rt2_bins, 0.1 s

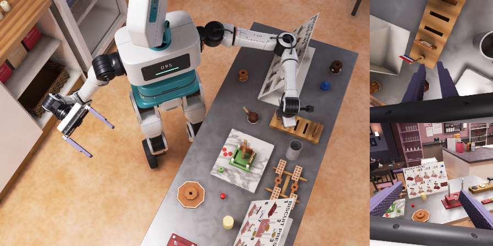R 349 -340 395, 82 56 -16, 51 -82 -26, 128. L 398 450 139, -25 14 -96, 94 -20 -27, 26. Base. Camera 1089 -139 1725, -46 9 -88, 32 95 -7

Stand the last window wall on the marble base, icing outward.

0 128 128 128 128 128 128 0 126 134 128 136 123 152 203 128 128 128
